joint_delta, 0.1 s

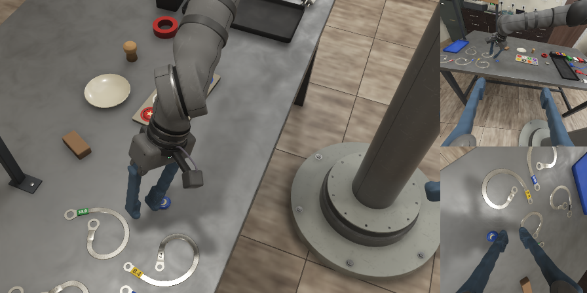R joints 71 8 -89 40 81 -64 -33, 770 -113 42, 40 0 -92, 92 0 40, 26. L joints 35 83 -59 131 116 -21 140, 430 184 232, 41 -79 -46, -88 -47 1, 124. Camera 920 271 776, -37 -44 -82, -77 63 1

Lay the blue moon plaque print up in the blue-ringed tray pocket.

R487487502470494521479500
